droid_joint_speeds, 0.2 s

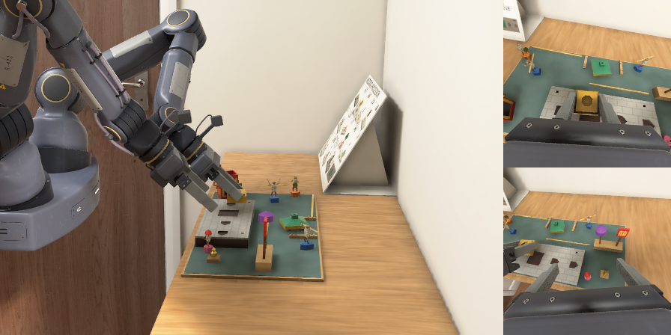R joints 23 27 28 135 33 -28 119, 462 -160 130, 68 18 -71, 25 -97 0, 110. L joints 5 61 39 118 53 -69 122, 507 39 80, 72 4 -69, 8 -100 2, 43. Torso joints 521. Base. Camera 627 -1510 550, -5 96 -26, 100 6 1

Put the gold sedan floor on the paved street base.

[0.00, 0.00, 0.00, 0.00, 0.00, 0.00, 0.00, 0.00, -0.03, 0.14, -0.08, 0.17, -0.31, 0.01, 0.10, 0.65, 0.000, 0.000, 0.000, 0.00]
